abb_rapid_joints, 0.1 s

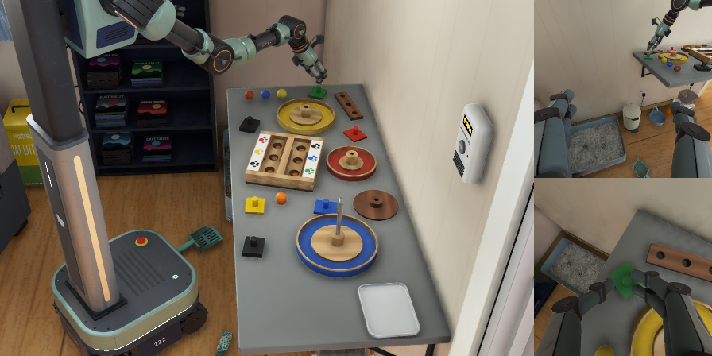R joints 40 -5 51 -7 -62 97, 726 -198 72, 47 -3 -88, -5 -100 1, 22, tips 0 -20 145, 12 19 146, -12 19 146. L joints -8 44 85 119 -52 -4, 516 336 137, 61 -72 -34, -78 -62 -8, 126, tips 0 75 145, 12 -74 147, -12 -74 147. Torso joints 824. Base. Camera -654 -1602 1213, 50 60 -63, 77 -64 0
T_ROB_R: MoveAbsJ [39.5,-4.8,51.1,-7.3,-62.5,96.9], vmax, fine, tool0;
T_ROB_R: g_MoveTo 22.0;
T_ROB_R: Set_thumb [0.0,-20.2,145.3];
T_ROB_R: Set_index [11.5,18.5,146.3];
T_ROB_R: Set_middle [-11.5,19.2,146.4];
T_ROB_L: MoveAbsJ [-7.9,44.5,84.8,119.0,-52.0,-4.3], vmax, fine, tool0;
T_ROB_L: g_MoveTo 126.1;
T_ROB_L: Set_thumb [0.0,75.1,145.4];
T_ROB_L: Set_index [11.5,-74.1,146.5];
T_ROB_L: Set_middle [-11.5,-74.1,146.5];
Set_torso [823.6];
Set_base [0.0,0.0,0.0];

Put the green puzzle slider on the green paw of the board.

T_ROB_R: MoveAbsJ [39.9,-4.8,49.0,-7.4,-60.6,97.8], vmax, fine, tool0;
T_ROB_R: Set_index [11.5,18.7,146.2];
T_ROB_R: Set_middle [-11.5,19.4,146.4];
T_ROB_L: MoveAbsJ [-7.9,44.5,84.8,119.0,-52.0,-4.4], vmax, fine, tool0;
Set_base [0.0,-0.1,0.0];
